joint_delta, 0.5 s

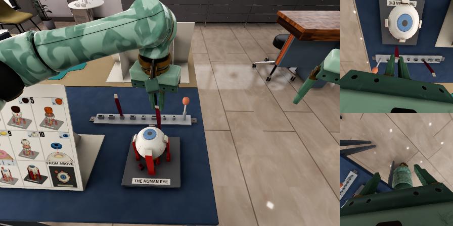R joints 143 65 -123 111 -108 108 -140, 455 -352 220, 1 -1 -100, -56 -83 0, 93. L joints 101 18 -81 93 133 -124 -73, 498 45 172, 0 1 -100, 20 98 1, 10. Torso joints 256. Base. Camera 180 2 489, 67 2 -74, 3 -100 0

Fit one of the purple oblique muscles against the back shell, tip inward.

R499500500500500499500500 L449478538531489450254497 B500500500
